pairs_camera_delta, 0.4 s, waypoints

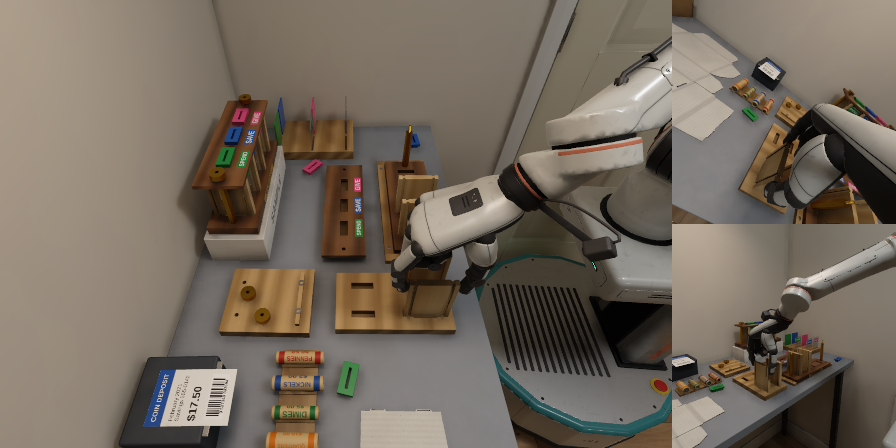R 156 96 594, 1 68 73, -100 -1 2, 51, tips 21 15 177, 21 114 177, 9 62 105, -14 57 94, -30 55 85. Base. Camera 620, -3 -68 -73

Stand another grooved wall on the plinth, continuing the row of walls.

position x=+0 y=-9 z=-10 rotation rx=+0.4 ry=-0.1 rz=-0.2 grip=-18 thumb thumb_x=+2 thumb_y=+38 thumb_z=-7 index index_x=+4 index_y=-37 index_z=-8 middle middle_x=+0 middle_y=+0 middle_z=-8 ring ring_x=+0 ring_y=+0 ring_z=-7 little little_x=+1 little_y=+1 little_z=-7 | base forward=+0 left=+0 turn_left=+0.0
